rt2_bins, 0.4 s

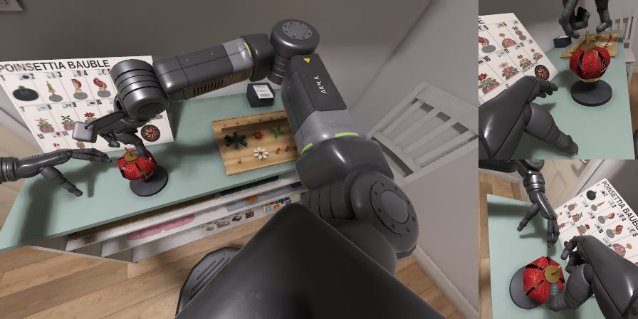R 483 -35 958, 0 9 -100, 90 44 4, 30, tips 16 16 107, 16 78 107, 6 44 74, -10 40 66, -22 39 59. L 563 85 861, -37 -39 -84, -31 91 -29, 96, tips 15 12 123, 21 -106 124, 4 -106 125, -13 -107 122, -28 -104 102. Base. Head -43 49. Camera 101 -53 1307, 40 -44 -80, -67 -74 7

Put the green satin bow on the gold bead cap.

0 128 128 147 128 128 128 176 128 128 128 128 128 128 128 128 128 128 128 128 128 128 128 128 128 128 128 128 128 0 128 128 128 128 128 128 128 128 128 128 128 128 128 128 128 128 128 128 128 128
